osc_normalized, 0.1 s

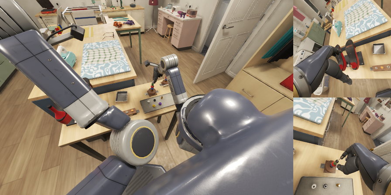R 489 -444 132, 10 14 -98, 79 -61 0, 10, tips 15 28 124, 15 64 125, 7 43 73, -10 41 63, -22 40 58. L 496 -13 344, 0 0 -100, -100 0 0, 96, tips 15 12 123, 21 -106 124, 4 -106 125, -13 -107 122, -28 -104 102. Camera 94 -52 597, 50 -41 -76, -63 -77 0

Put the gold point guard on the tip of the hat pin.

[-0.075, -0.044, -0.035, 0.000, 0.000, 0.000, 0.80, 0.000, 0.000, 0.000, 0.000, 0.000, 0.000, 0.000, 0.000, 0.000, 0.000, 0.000, 0.000, 0.000, 0.000, 0.000, 0.000, 0.000, 0.000, 0.000, 0.000, 0.000, -1.00, 0.000, 0.000, 0.000, 0.000, 0.000, 0.000, 0.000, 0.000, 0.000, 0.000, 0.000, 0.000, 0.000, 0.000, 0.000]
